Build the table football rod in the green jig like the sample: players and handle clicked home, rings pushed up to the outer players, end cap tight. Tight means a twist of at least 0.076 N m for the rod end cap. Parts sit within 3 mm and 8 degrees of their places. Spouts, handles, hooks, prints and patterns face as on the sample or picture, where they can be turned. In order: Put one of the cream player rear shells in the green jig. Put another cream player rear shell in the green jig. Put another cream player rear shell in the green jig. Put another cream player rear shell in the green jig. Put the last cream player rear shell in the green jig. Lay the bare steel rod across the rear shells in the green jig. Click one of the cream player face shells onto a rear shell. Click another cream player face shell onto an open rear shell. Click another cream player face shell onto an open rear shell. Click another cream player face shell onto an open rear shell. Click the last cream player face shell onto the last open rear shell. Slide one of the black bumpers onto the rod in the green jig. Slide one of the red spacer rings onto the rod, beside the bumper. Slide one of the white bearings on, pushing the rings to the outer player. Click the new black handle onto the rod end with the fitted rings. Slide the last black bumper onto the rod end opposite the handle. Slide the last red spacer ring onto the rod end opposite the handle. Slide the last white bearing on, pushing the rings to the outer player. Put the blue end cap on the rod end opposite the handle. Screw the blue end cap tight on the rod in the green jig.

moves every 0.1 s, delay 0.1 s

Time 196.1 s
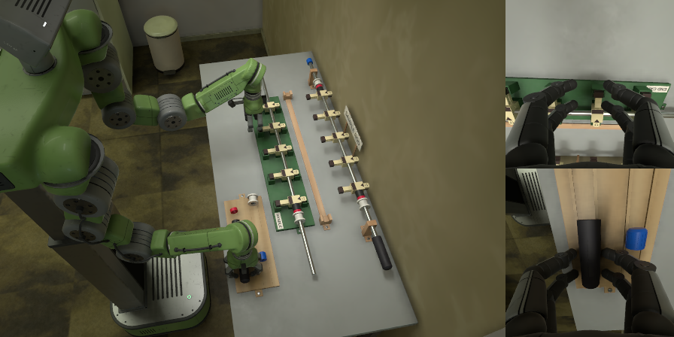C555 R486800355500600500599500510032t519476647i518525646m482525646r482476647e411753358 L495778493499600500483499598038t519527646i518473647m482473647r482527647e425737468

Rt500507498i500492498m500492498r500509497
Rt500520492i500475490m500475490r500526489
Rt500531485i500459478m500459478r500542477
Rt500534481i500454471m500454471r500545471
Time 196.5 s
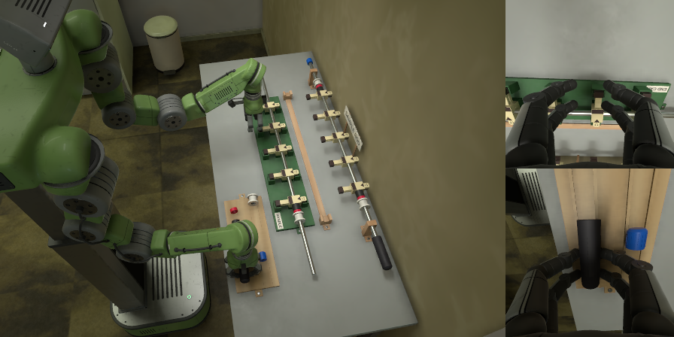C555 R486800355500600500599500510026t519480646i518521646m482521646r482480646e411753358 L495778493499600500483499598038t519527646i518473647m482473647r482527647e425737468

Rt500532483i500455473m500456473r500543473
Rt500530484i500457474m500457475r500541475
Rt500529485i500458476m500459476r500540476
Ri500459477m500460477r500539477
Rt500528486m500460478r500539478
R502492498i500460477r500538478
R507480496
R521475490500499500500
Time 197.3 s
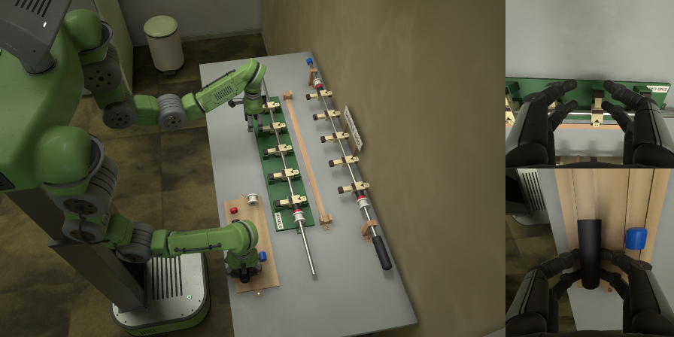C555 R487799355500600500599500510024t519481646i518521646m482521646r482481646e411752358 L495778493499600500483499598038t519527646i518473647m482473647r482527647e425737468

R541479482
R556484476500499500500
R561487473500498500500t500527487i500461478m500461479r500538479
R561488473
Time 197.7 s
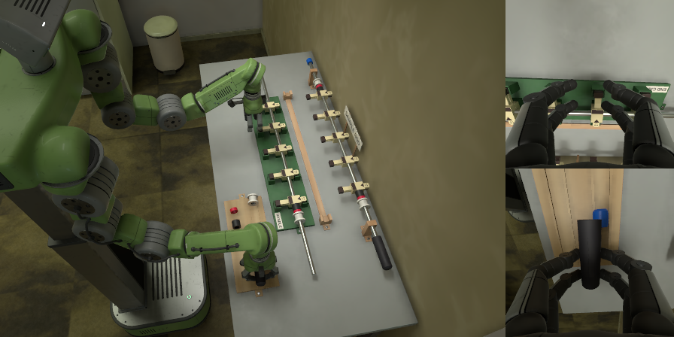C555 R502790348499600500599500511024t519481646i518521646m482521646r482481646e429747356 L495778493499600500483499598038t519527646i518473647m482473647r482527647e425737469

R560488473500498499500
R559490473
R559494474500498498500
R552506477
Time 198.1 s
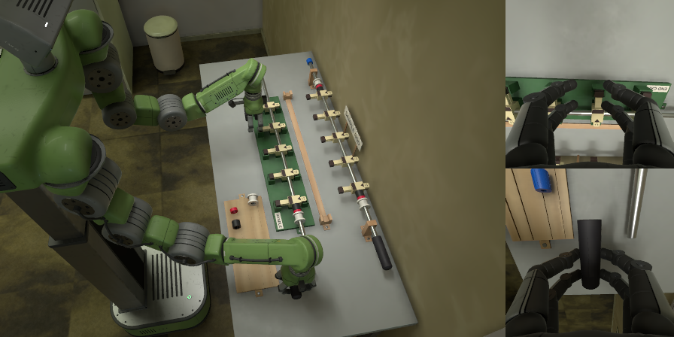C555 R528787337498600501599502514024t519481646i518521646m482521646r482481646e454737350 L495778493499600500483499598038t519527646i518473647m482473647r482527647e425737468

R536522484
R519527492
R507517498
R500506500
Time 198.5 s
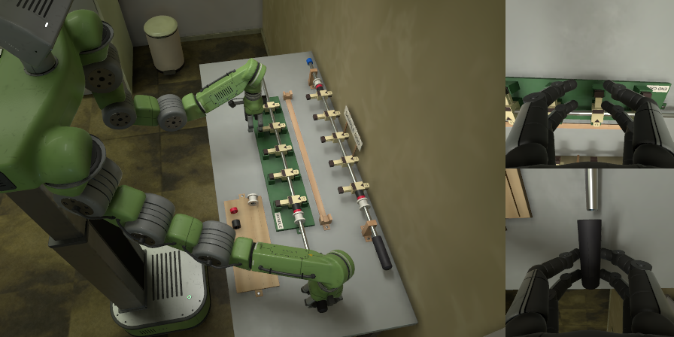C555 R545794330498600501599501515024t519481646i518521646m482521646r482481646e470725345 L495778492499600501483499598038t519527646i518473647m482473647r482527647e425737468

R497502501
hold
hold
hold
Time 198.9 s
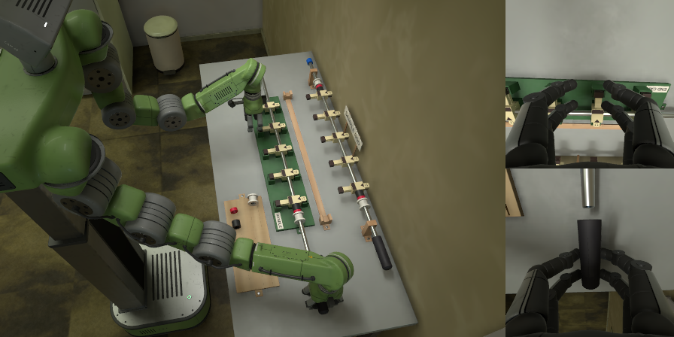C555 R545795330500600500599500515024t519481646i518521646m482521646r482481646e470726345 L495778493499600500483499598038t519527646i518473647m482473647r482527647e425737468

R499499501500499500500
hold
R498498505501499500500
R497498509
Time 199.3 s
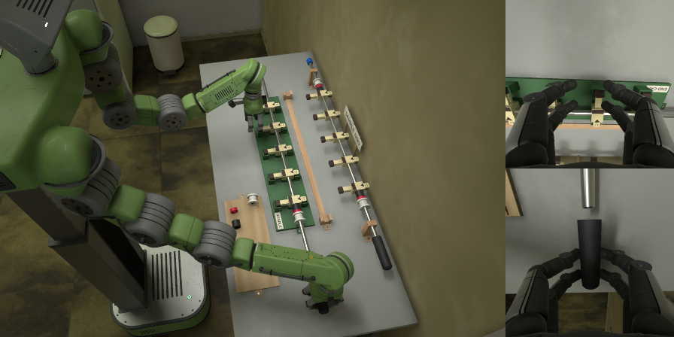C555 R545796330500600500599500516024t519481646i518521646m482521646r482481646e470726345 L495778493499600500483499598038t519527646i518473647m482473647r482527647e425737468

R497498511501500500500
R497498513
R496499517
R494499524r500537480
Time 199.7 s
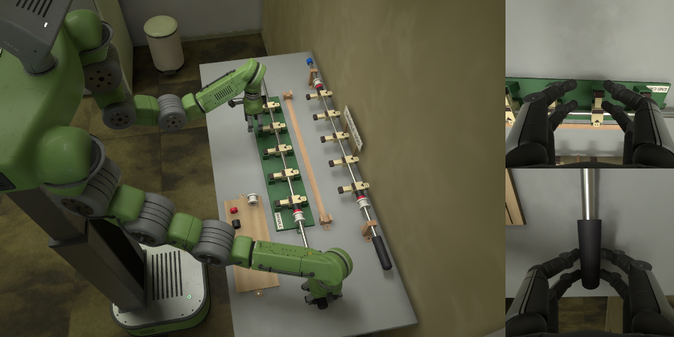C555 R545795334500600502599500516024t519481646i518521646m482521646r482481646e469727347 L495778493499600500483499598038t519527646i518473647m482473647r482527647e425737468

R494498530
R493498535
R493498531
R495498524
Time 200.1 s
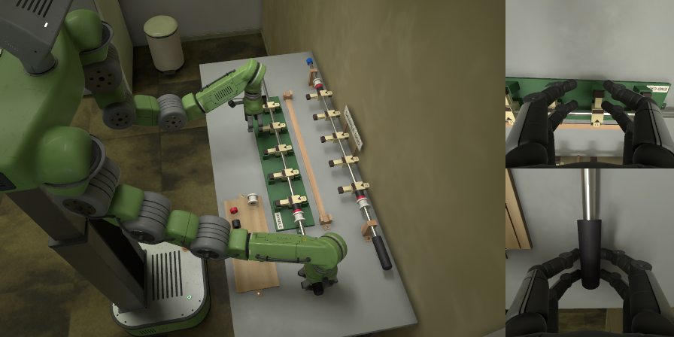C555 R543796346500600502599500517024t519481646i518521646m482521646r482481646e466731352 L495778493499600501483499598038t519527646i518473647m482473647r482527647e425737468

R496498518501500500500
R497498514
R496499514
R496499517i500461479m500462479r500538479
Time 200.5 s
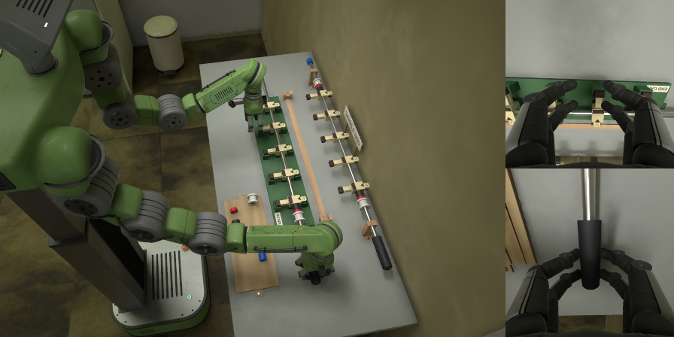C555 R542795352500600501599500516024t519481646i518521646m482521646r482481646e464733356 L495778492499600501483499599038t519527646i518473647m482473647r482527647e425737468

R495498517
R496498515
R497498509502499501500
R498498504
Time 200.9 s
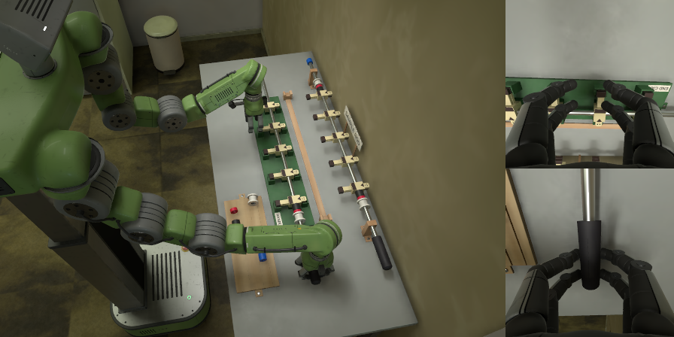C555 R542796352500600501599500516024t518481646i518521646m482521646r482481646e464733356 L495778491499600501483499599038t519527646i518473647m482473647r482527647e425737468

R498498504
hold
hold
hold
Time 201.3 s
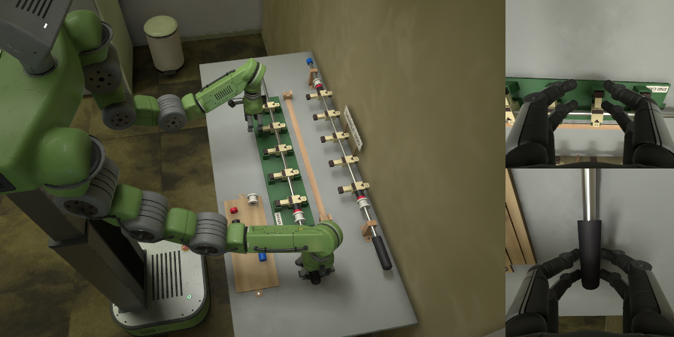C555 R542796352500600501599500517024t518481646i518521646m482521646r482481646e464732356 L495778493499600501483499598038t519527646i518473647m482473647r482527647e425737469

R498499505t500514495i500479492m500479492r500521492
R498499503t499500500i500499500m500499500r500501500
Rt500499500i500501500m500501500r500499500
Rt500499500i500501500m500501500r500499500
